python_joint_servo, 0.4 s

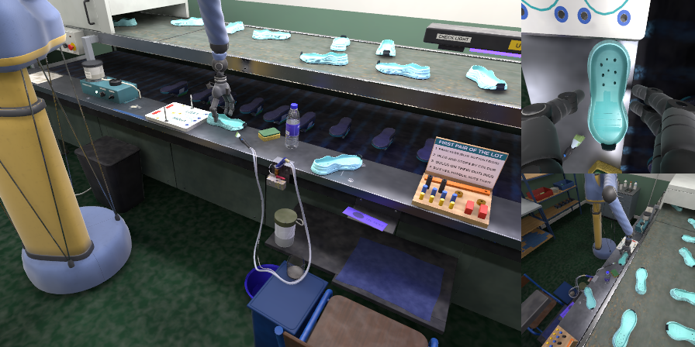R joints 29 95 -86 97 -33 -2 120, 303 -822 807, 0 1 -100, 88 -48 0, 80, tips 0 -52 176, 15 50 178, -15 51 178. Torso joints 913. Base. Camera -1387 -1117 1562, 83 4 -55, 6 -100 1
arm.servo_j([0.507, 1.652, -1.497, 1.687, -0.580, -0.027, 2.098])
arm.gripper.move(0.080)
arm.move_thumb(0.000, -0.052, 0.176)
arm.move_index(0.015, 0.050, 0.178)
arm.move_middle(-0.015, 0.051, 0.178)
torso.move(0.913)
base.move(0.000, 0.000, 0.000)

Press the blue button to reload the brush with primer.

arm.servo_j([0.488, 1.672, -1.497, 1.689, -0.564, -0.010, 1.916])
arm.gripper.move(0.048)
arm.move_thumb(0.000, -0.035, 0.160)
arm.move_index(0.015, 0.032, 0.160)
arm.move_middle(-0.015, 0.033, 0.160)
